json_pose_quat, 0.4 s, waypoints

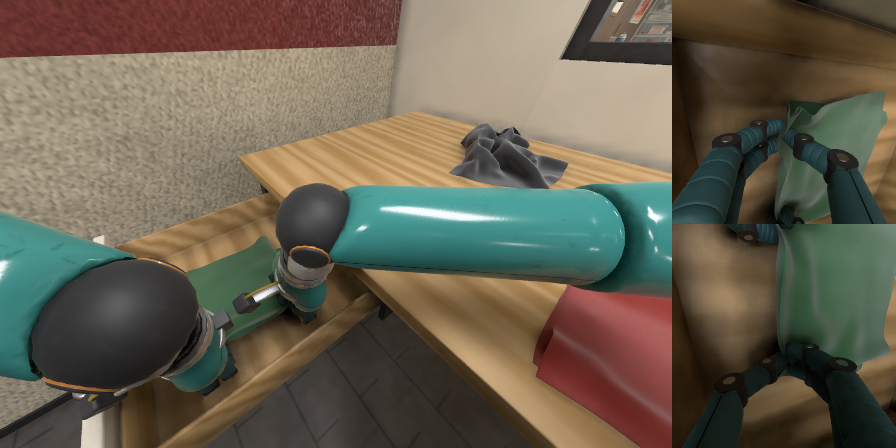R 410 33 704, 28 21 -94, 81 48 35, 0, tips 0 -4 145, 12 9 147, -12 10 144. L 347 146 699, 30 18 -94, 81 48 35, 0, tips 0 7 145, 12 -7 146, -12 -7 147. Base. Head -8 40. Camera 192 -12 1053, 76 -11 -64, -14 -99 0
{"right": {"position": [0.410, 0.033, 0.704], "rotation": [0.070, 0.486, 0.856, 0.162], "gripper": 0.000, "thumb": [0.000, -0.004, 0.145], "index": [0.012, 0.009, 0.147], "middle": [-0.012, 0.010, 0.144]}, "left": {"position": [0.347, 0.146, 0.699], "rotation": [0.086, 0.486, 0.856, 0.154], "gripper": 0.000, "thumb": [0.000, 0.007, 0.145], "index": [0.012, -0.007, 0.146], "middle": [-0.012, -0.007, 0.147]}, "base": [0.000, 0.000, 0.000], "head": [-0.139, 0.698]}

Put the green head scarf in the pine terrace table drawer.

{"right": {"thumb": [0.000, 0.012, 0.135], "index": [0.012, -0.008, 0.139], "middle": [-0.012, 0.001, 0.141]}, "left": {"rotation": [0.083, 0.487, 0.856, 0.153], "thumb": [0.000, -0.010, 0.135], "index": [0.012, 0.006, 0.140], "middle": [-0.012, 0.008, 0.139]}}
